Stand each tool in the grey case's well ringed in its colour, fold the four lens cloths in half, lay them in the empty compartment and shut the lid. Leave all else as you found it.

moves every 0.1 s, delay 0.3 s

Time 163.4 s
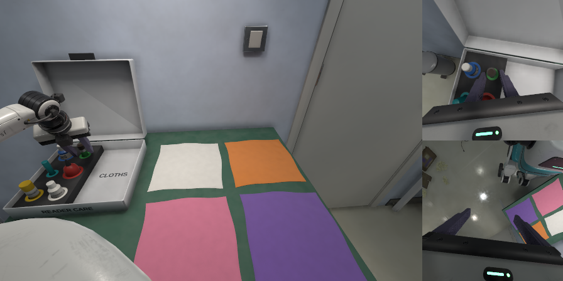C536 R599511239500600500421500562128e588478173 L384612383481589541591500541041e379557283 E538536

L506475495500501500500e500502499
L511478493500504500500e500501499
L520484490500508500500e499501496
L528490487500511500500e499502494
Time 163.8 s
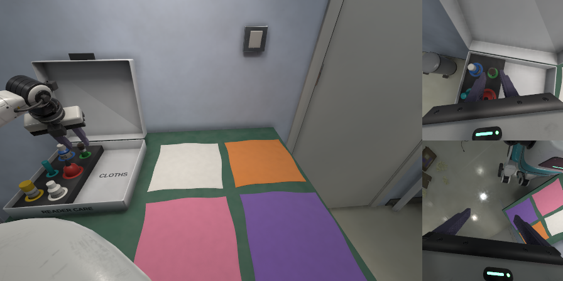C536 R599511239500600500421500562128e588478173 L385602382482589542591500541041e379556282 E538536

L535495485499513500500e499503494
L540497484499515500500e499503494
L542498483499516500500e499503495
L542498483499516499500e499502496
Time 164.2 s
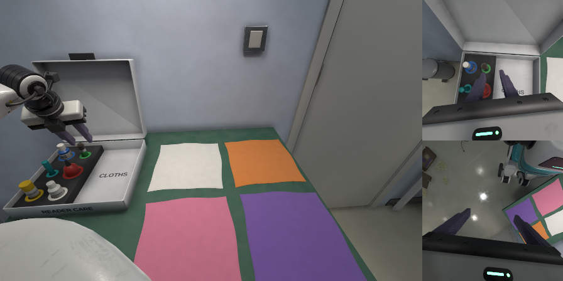C536 R599511239500600500421500562128e588478173 L395595377487589544596500528041e378557280 E538536

L542499483499516499500e500500499
L542499483499516500500e500501500
L542499482500516500500e501501502
L543498482500516499500e501500504
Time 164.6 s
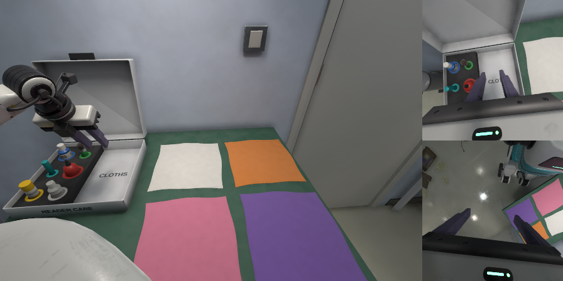C536 R599511239500600500421500562128e588478173 L413594369498589545600500505041e378558278 E538536

L542498482499516499500e501499506
L542498483499516500500e501497509
L542498482499516500500e502495512
L542498482499516499500e503495514
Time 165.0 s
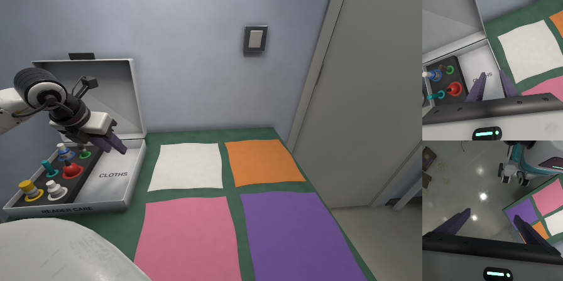C536 R599511239500600500421500562128e588478173 L432593361508589544598500481041e378558279 E538536

L542499482499516499500e504493516
L542501481499516500500e506493519
L543503481500517500500
L544504481500517499503
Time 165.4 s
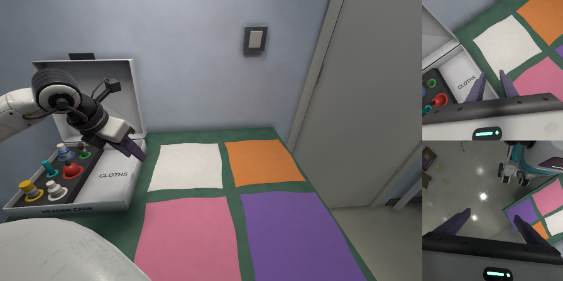C536 R599511239500600500421500562128e588477173 L450593354518590540591500458041e379556284 E538536

L543506480499516500500
L543506480499516500505
L544507480500516500500
L544507480500516499500
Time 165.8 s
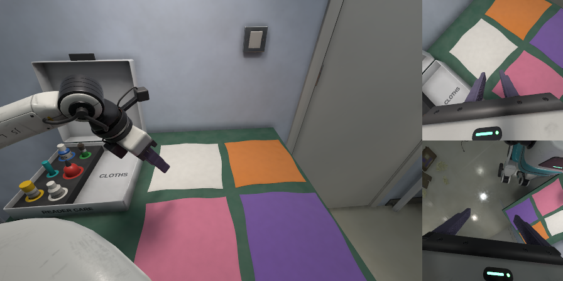C536 R599511239500600500421500562128e588478173 L469595345527590534577500437041e382552293 E538536

L544507480500516499500
L543507480499516500504
L543507480499517500500
L544506480500517499500
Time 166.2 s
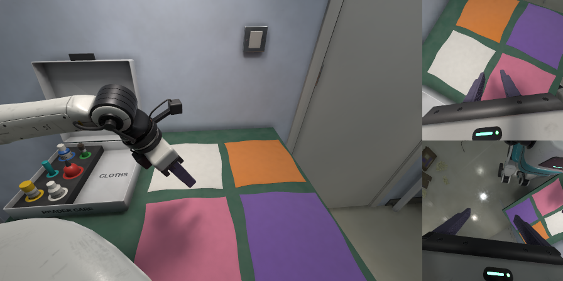C536 R599511239500600500421500562128e588478173 L488598336534590526560500420046e390545307 E538536

L543506480500516499500e540484528
L543507480500516500504e542482526
L543507480500516500500
L542506480499516500500
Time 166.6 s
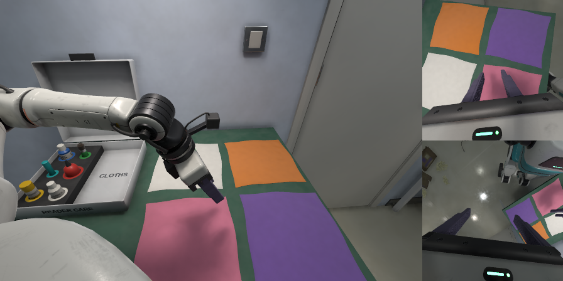C536 R599511239500600500421500562128e588478173 L507601327539590516538500407050e404538321 E538536

L538505482499515499500
L533505484500512499500
L523504489500509499500
L514502493500506499500
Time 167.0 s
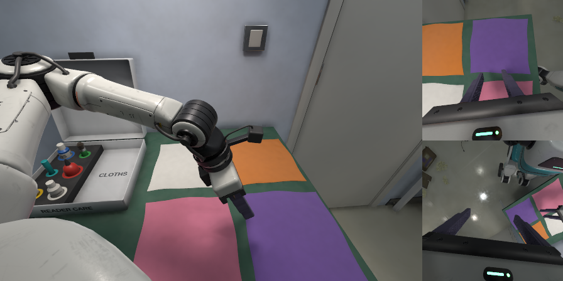C536 R599510239500600500421500562128e587477173 L526603318541591506515500401054e424530332 E538536

hold
L501500499
hold
hold
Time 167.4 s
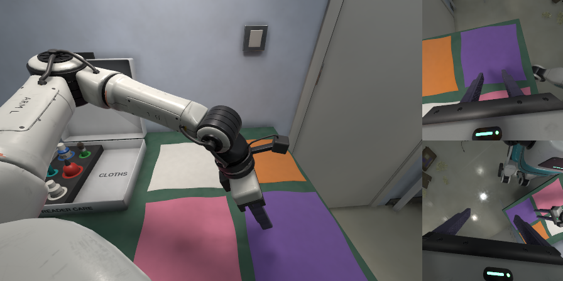C536 R599510239500600500421500562128e587477173 L535604314542591501503500400054e435530335 E538536

hold
R501500499
R503499498501501500500
R506499496503501500500
R509499494505501499500e502502486
R512498492506502499500e501503482
